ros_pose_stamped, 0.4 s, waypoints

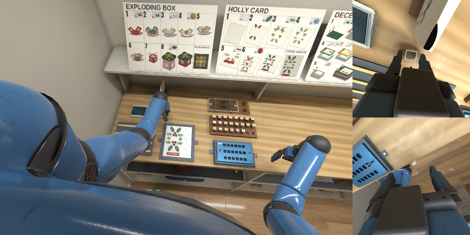R 522 -367 117, 0 0 -100, 0 -100 0, 94. L 601 336 25, 18 11 -98, 50 -86 0, 46. Base. Head 23 58. Camera 95 27 919, 49 21 -85, 39 -92 0
right_pose: {position: {x: 0.5216, y: -0.3671, z: 0.1165}, orientation: {x: 1.000, y: 0.000, z: 0.000, w: 0.000}}
right_gripper: {position: 0.0940}
left_pose: {position: {x: 0.6010, y: 0.3364, z: 0.0245}, orientation: {x: -0.960, y: -0.259, z: -0.102, w: 0.028}}
left_gripper: {position: 0.0462}
base: {forward: 0.0000, left: 0.0000, turn_left: 0.000}
head: {pan: 0.398, tilt: 1.011}

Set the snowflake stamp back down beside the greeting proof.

right_pose: {position: {x: 0.5212, y: -0.3672, z: 0.1167}, orientation: {x: 1.000, y: 0.000, z: 0.000, w: 0.000}}
left_pose: {position: {x: 0.5709, y: 0.3491, z: 0.0620}, orientation: {x: -0.961, y: -0.258, z: -0.099, w: 0.027}}
left_gripper: {position: 0.0834}
base: {forward: -0.0001, left: 0.0000, turn_left: 0.000}
